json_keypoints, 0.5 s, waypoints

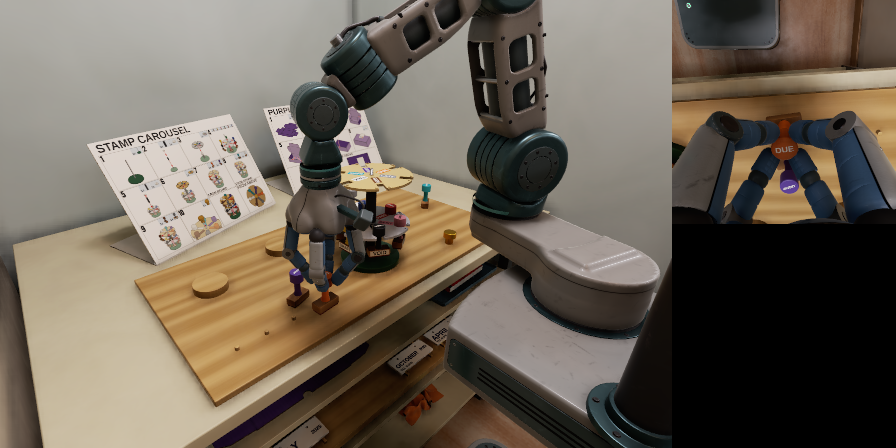R 348 251 110, 0 0 -100, 71 70 0, 20, tips 0 -19 157, 20 0 157, 0 20 157, -19 0 157. Base. Camera -85 543 452, 73 -53 -43, -60 -80 -2
{"arm": {"points": [347.4, 251.4, 230.3, 333.5, 237.1, 110.3, 361.9, 265.4, 110.4], "thumb": [0.0, -19.1, 156.9], "index": [19.9, 0.0, 157.1], "middle": [0.0, 20.0, 156.7], "ring": [-19.2, 0.0, 156.7]}, "base": [0.0, 0.0, 0.000]}

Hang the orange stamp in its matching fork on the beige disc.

{"arm": {"points": [354.5, 167.6, 343.3, 342.4, 163.0, 223.3, 366.1, 172.4, 223.3], "thumb": [0.0, -8.1, 151.7], "index": [2.0, 0.0, 147.9], "middle": [0.0, 3.2, 147.6], "ring": [-2.5, 0.0, 147.8]}}
